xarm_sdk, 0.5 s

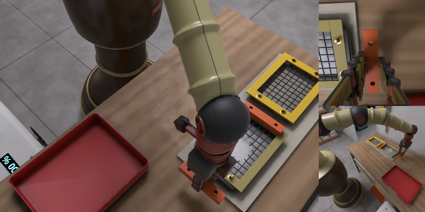R 667 -525 877, 0 1 -100, -20 -98 -1, 23. Base. Camera 720 -803 1580, -29 47 -83, 85 53 0
arm.set_servo_cartesian([667.1, -525.3, 877.1, -179.5, 0.3, -11.3])
arm.set_gripper_position(147)
base.move(0.0, 0.0, 0.0)

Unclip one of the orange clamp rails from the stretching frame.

arm.set_servo_cartesian([663.6, -548.3, 823.9, -180.0, 0.0, -11.2])
arm.set_gripper_position(226)
base.move(-0.1, 0.0, 0.0)
